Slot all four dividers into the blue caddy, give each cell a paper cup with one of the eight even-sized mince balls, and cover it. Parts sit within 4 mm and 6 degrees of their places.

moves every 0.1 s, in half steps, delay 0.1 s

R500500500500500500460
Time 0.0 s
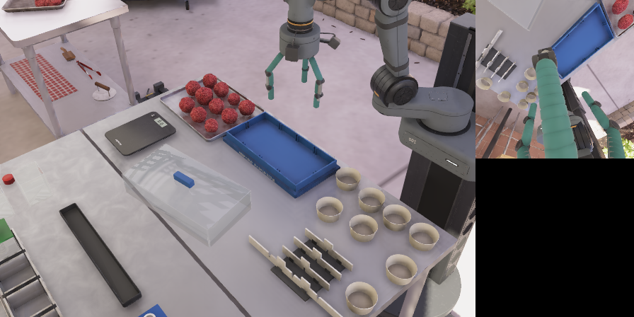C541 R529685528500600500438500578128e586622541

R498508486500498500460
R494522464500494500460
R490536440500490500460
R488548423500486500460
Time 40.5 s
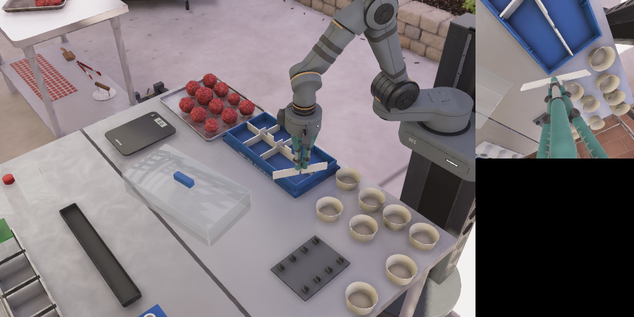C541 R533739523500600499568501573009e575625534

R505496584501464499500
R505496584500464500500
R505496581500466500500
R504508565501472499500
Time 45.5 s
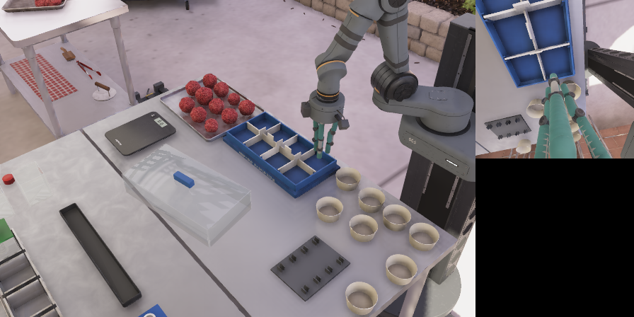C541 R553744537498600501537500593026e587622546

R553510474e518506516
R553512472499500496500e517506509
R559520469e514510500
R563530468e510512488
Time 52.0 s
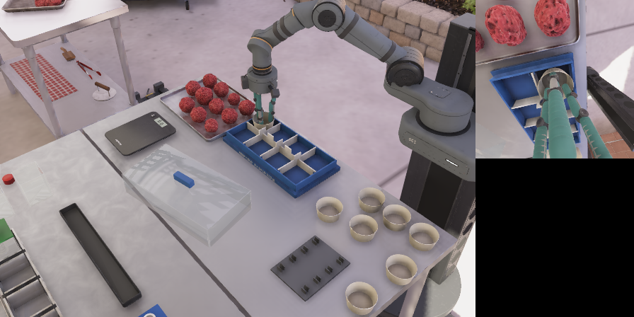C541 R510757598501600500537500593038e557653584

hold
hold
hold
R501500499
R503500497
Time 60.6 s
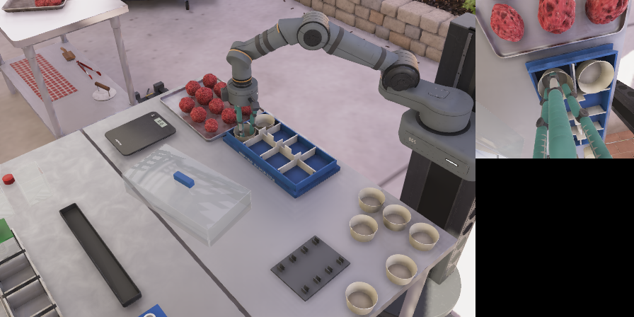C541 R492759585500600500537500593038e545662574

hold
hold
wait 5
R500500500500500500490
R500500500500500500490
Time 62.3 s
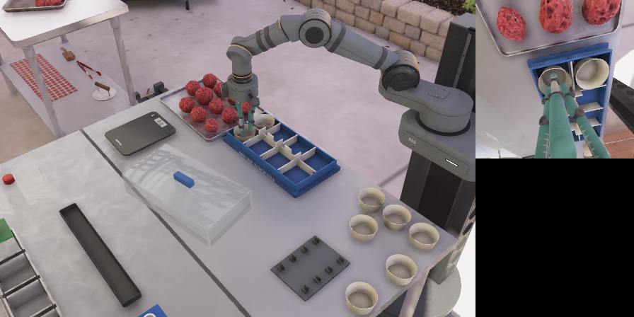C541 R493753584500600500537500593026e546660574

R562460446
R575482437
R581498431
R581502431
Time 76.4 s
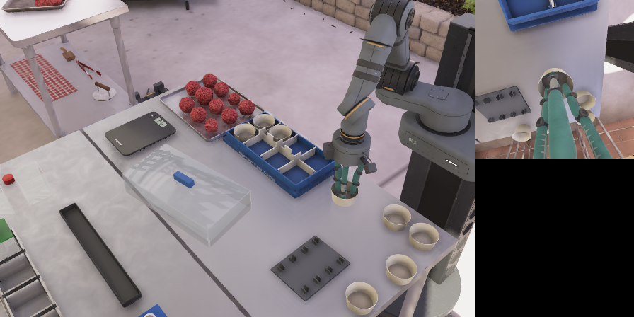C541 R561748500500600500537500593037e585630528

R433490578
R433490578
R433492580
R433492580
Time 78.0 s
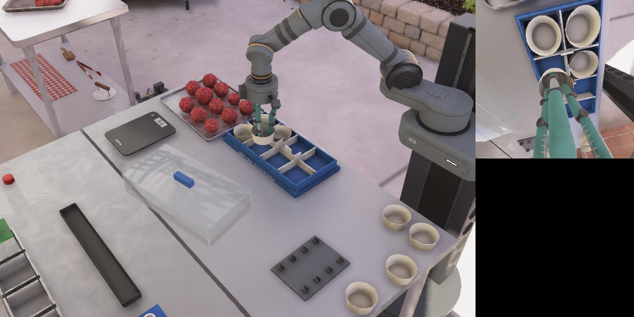C541 R507745566501600499537500593037e559643564

R493552504
R500552500
R503544500
R500526500
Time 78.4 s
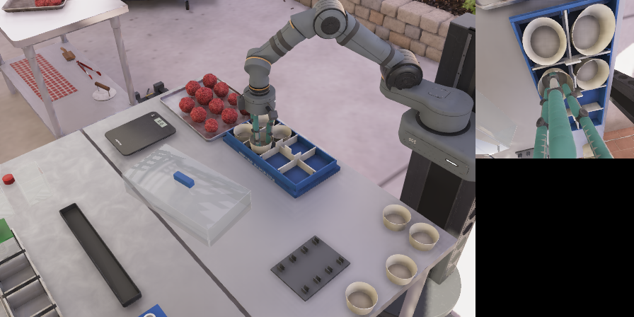C541 R506756567501600500537500593037e554648565

hold
hold
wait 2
R497500500
hold
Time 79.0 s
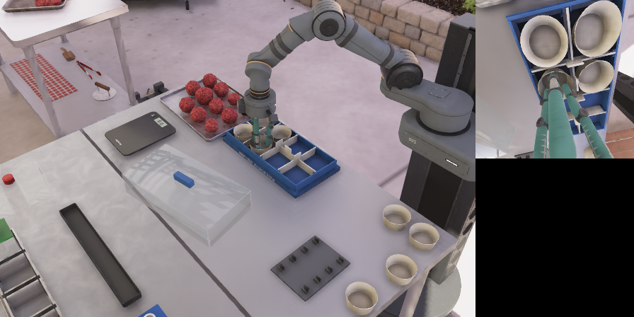C541 R506758567500600500537500593037e553650565

hold
hold
R500500500500500500490
R500500500500500500490
R500500500500500500490
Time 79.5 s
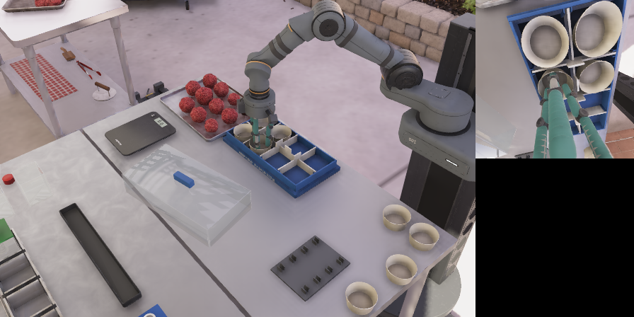C541 R505758567500600500537500593037e553650565

R500500500500500500490
hold
hold
R501484499
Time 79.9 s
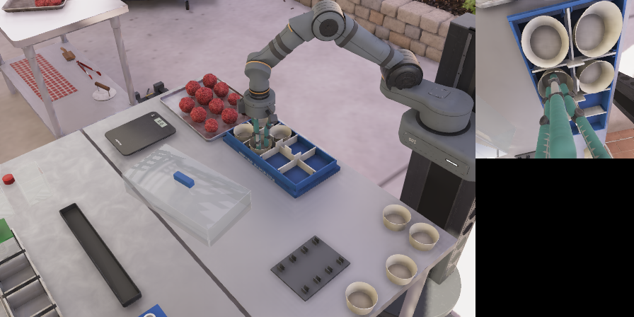C541 R505758567500600500537500593024e553650565

R501460499
R517444486e533470497
R542446466
R565460446500500500503
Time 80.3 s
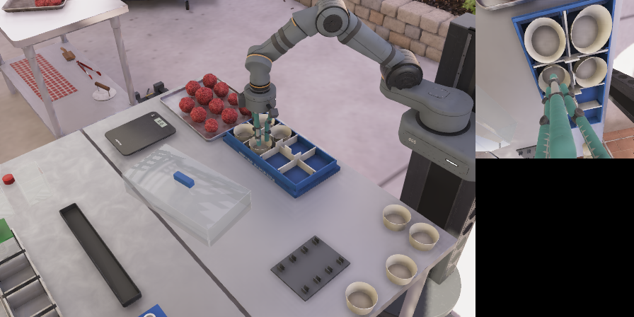C541 R507751566500600500537500593024e557646565

R575482434
R580498430
R582504430
R581502431
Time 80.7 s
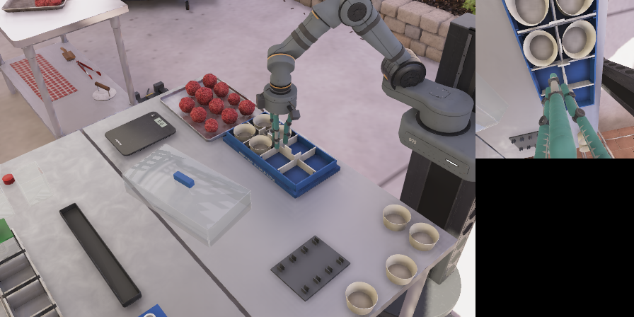C541 R522746552499600500537500593027e569636559

R581502428
R581502428
R581502431
R581500431
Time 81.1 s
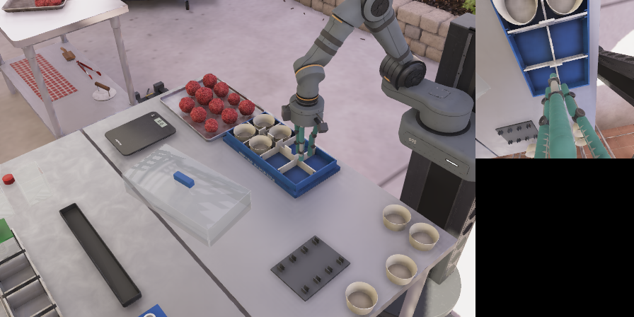C541 R540746537499600500537500593027e578630551

R580500430e535494470
R581502428
R582502430
R581502428
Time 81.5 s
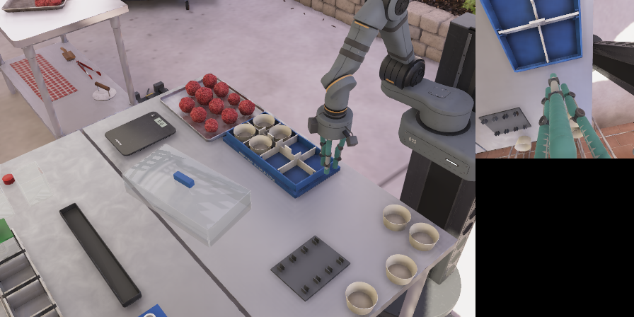C541 R557747521499600500537500593027e587628544

R580502430
R580502430
R581502428
R581502428500500497500
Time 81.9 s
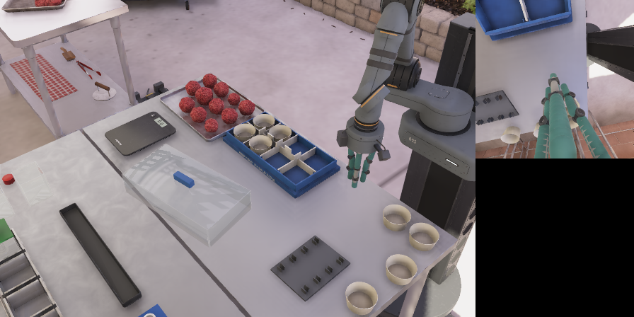C541 R575747506499600500537500593027e594626536

R581502428
R578506431
R568512441
R549524456e518522458
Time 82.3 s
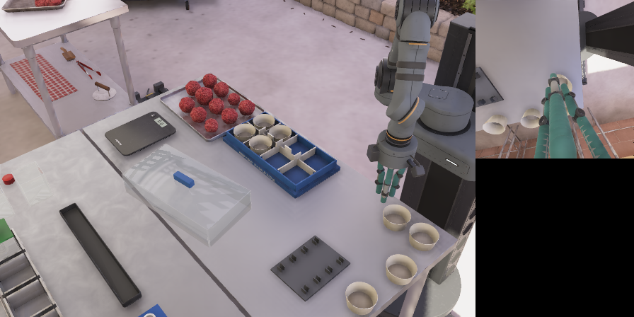C541 R592748491499600501537500593027e599627525

R523538478
R507536493
R500518497
hold
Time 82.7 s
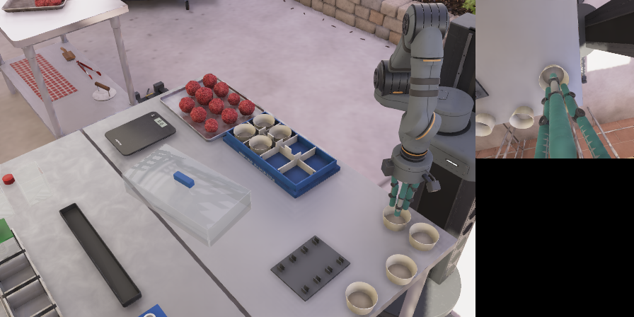C541 R599754485500600501537499593027e602632516

hold
hold
R499516499
R499530499
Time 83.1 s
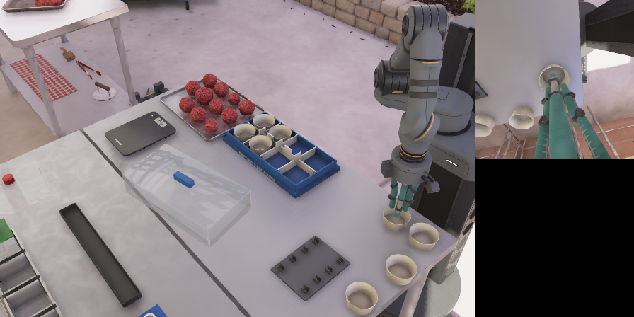C541 R599755484500600500537500593027e602632516

R499534499
R499530499500500500512
R500518500
R500506500
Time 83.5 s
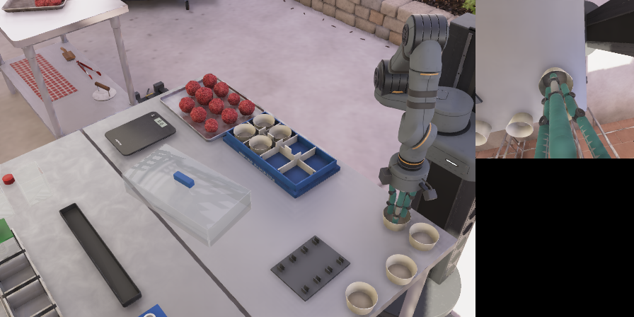C541 R599762484500600500537499593027e601636511

hold
hold
hold
R500496500
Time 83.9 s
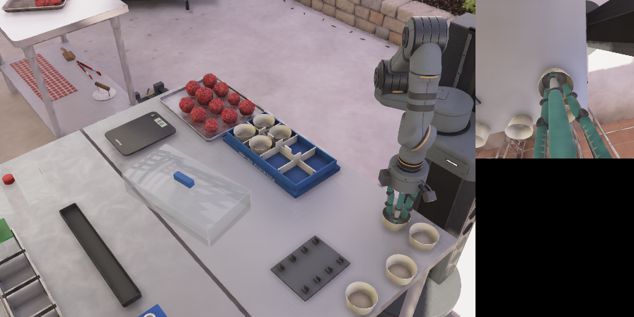C541 R599763484500600500537500593038e601636511

R500474500
R500450500
R500442500
R500446500
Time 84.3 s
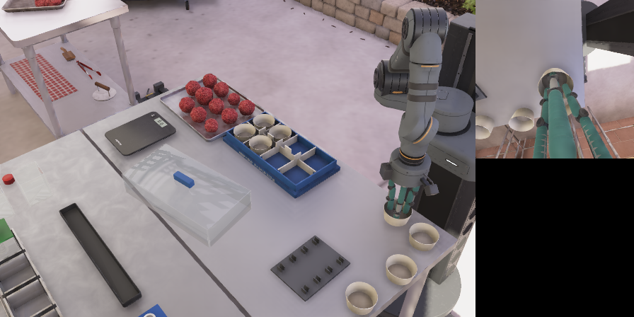C541 R599755484500600500537500593038e601633515

R500468500
hold
hold
hold
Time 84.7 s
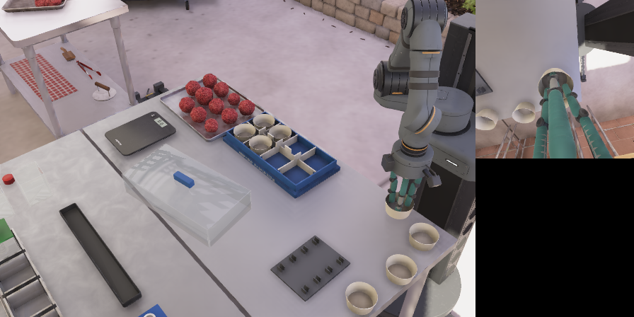C541 R599750484500600500537500593038e602629520

hold
R485498519
R465494542
R449492562
R439490575
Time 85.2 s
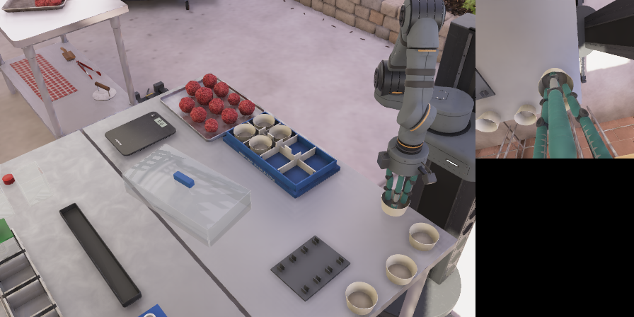C541 R595749488500600500537500593038e600628523

R436490580
R436492580e493498565
R436492580
R436490583
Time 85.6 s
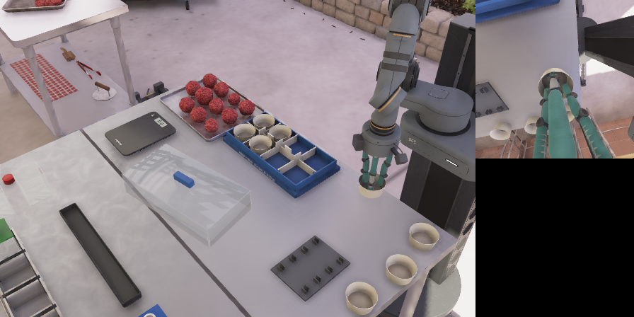C541 R582747505501600500537500593038e597626537

R433490580
R432492579501500501500
R433490580
R436490580
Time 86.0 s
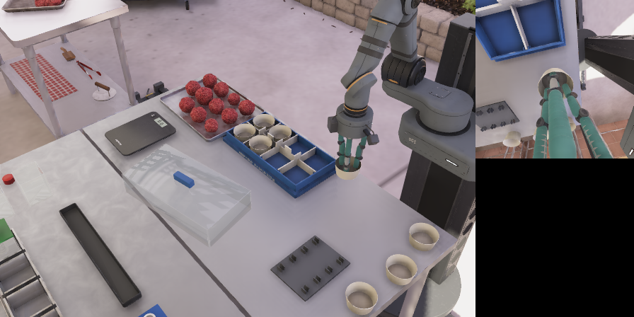C541 R567745523501600499537500593038e594625549

R433490580
R433492580501500501500
R433492580
R433492580
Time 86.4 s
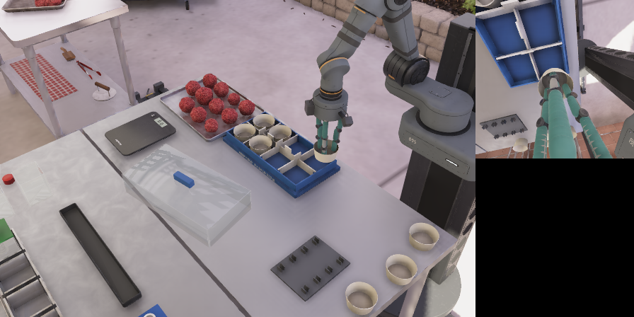C541 R552743544501600499537501593038e589627559

R436496578
R442506569
R456522550
R474538530
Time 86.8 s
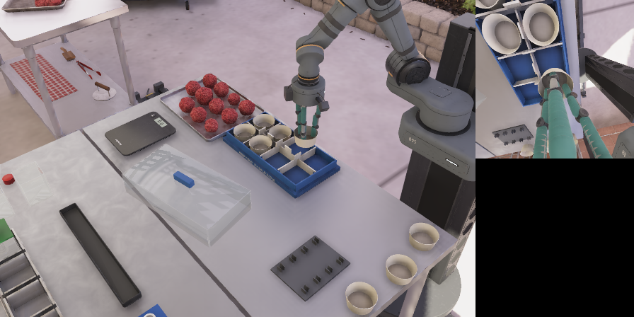C541 R540742559501600499537500593038e583629565

R486548514
R494552506
R500550500
R501544499
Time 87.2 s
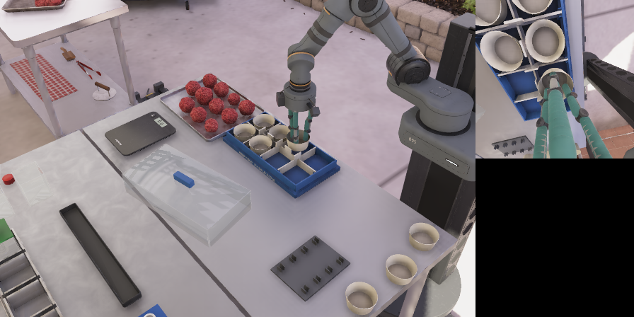C541 R536752563501600500537500593038e575634566

R500526500
hold
R500500500
hold
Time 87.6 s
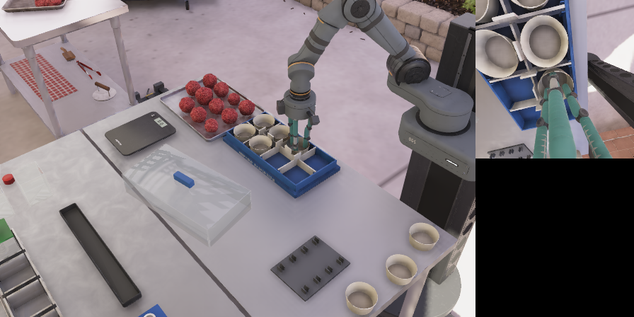C541 R536758563500600500537500593038e571637566

R499500499500500500490
R500500500500500500490
R500500500500500500490
R500500500500500500495
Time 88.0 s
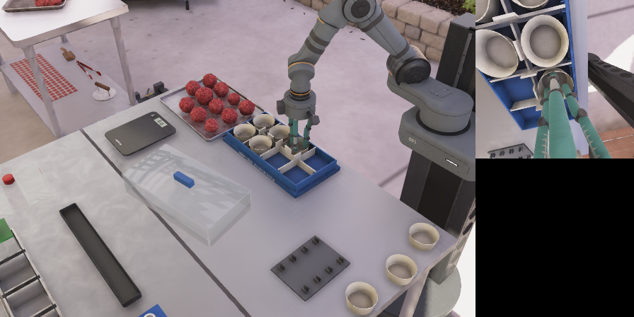C541 R536758563500600500537500593031e571637566

R500496500
R500474500
R504450493
R523442469
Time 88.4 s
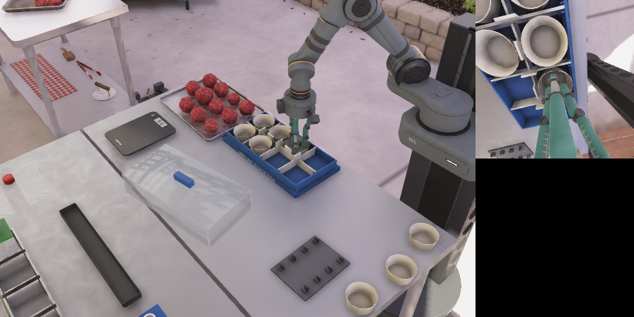C541 R536756563500600500537500593026e573636566

R545450446
R558472428e549478470
R564494420
R566502418
